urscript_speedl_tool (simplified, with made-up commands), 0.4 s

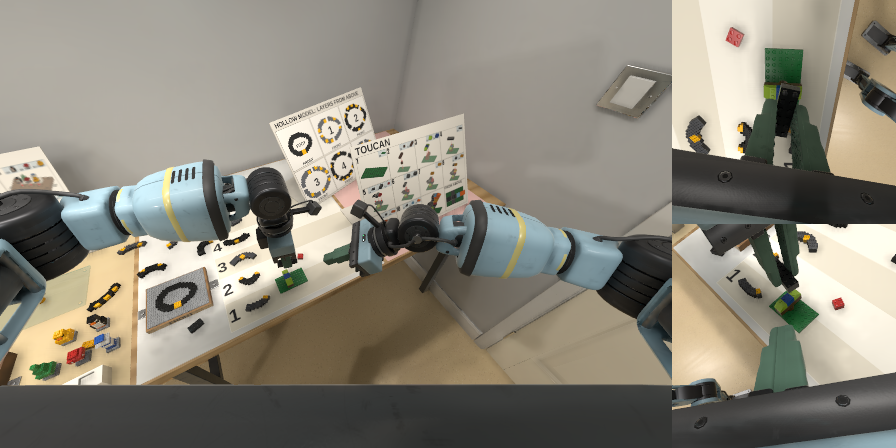R -13 452 301, -79 61 9, 11 0 99, 0. L -120 483 320, 0 100 0, 30 0 -95, 14. Base. Head 0 48. Camera 587, 0 74 67, 100 0 0

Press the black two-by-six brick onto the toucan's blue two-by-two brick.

right: speedl(in_tool([-0.073, 0.018, 0.173, 0.00, 0.02, 0.01]), a=5)
right: rq_move(255)
left: speedl(in_tool([-0.025, 0.003, 0.056, 0.01, -0.01, -0.40]), a=5)
left: rq_move(255)
set_base([0.000, 0.000, 0.000])
set_head([0.00, 0.00])
